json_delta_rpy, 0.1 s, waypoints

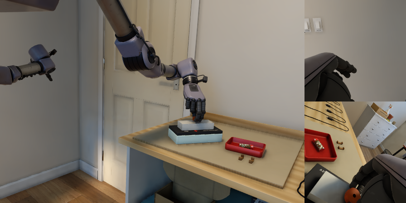R 479 -449 904, 0 0 -100, -83 -55 0, 23, tips 14 27 124, 22 66 125, 5 65 125, -12 43 56, -28 40 51. L 517 407 1005, 61 14 -78, -8 -97 -24, 96, tips 15 12 123, 26 -105 124, 5 -106 125, -16 -106 122, -40 -102 103. Base. Camera -479 -624 1151, 91 36 -20, 37 -93 5

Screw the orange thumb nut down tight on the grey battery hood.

{"right": {"position": {"x": -0.7, "y": -0.8, "z": 1.3}, "rotation": {"roll": 0.0, "pitch": 0.3, "yaw": -1.2}, "grip": 0.26, "thumb": {"thumb_x": 0.8, "thumb_y": -1.1, "thumb_z": 0.1}, "index": {"index_x": 0.0, "index_y": 1.4, "index_z": 0.1}, "middle": {"middle_x": 0.0, "middle_y": 1.4, "middle_z": 0.1}, "ring": {"ring_x": 0.2, "ring_y": -0.7, "ring_z": -0.4}, "little": {"little_x": 0.4, "little_y": -0.7, "little_z": 0.7}}, "left": {"position": {"x": -0.1, "y": -0.1, "z": -0.1}}, "base": {"forward": 0.0, "left": -0.2, "turn_left": 0.0}}
